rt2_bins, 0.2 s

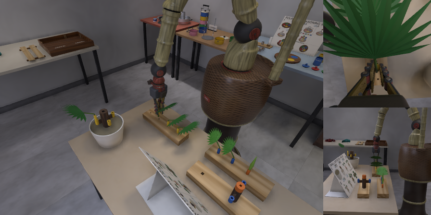R 486 -73 107, 1 0 -100, 95 31 1, 12. Camera 797 706 827, -30 -71 -64, -92 39 0

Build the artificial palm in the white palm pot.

0 150 126 162 128 128 77 240
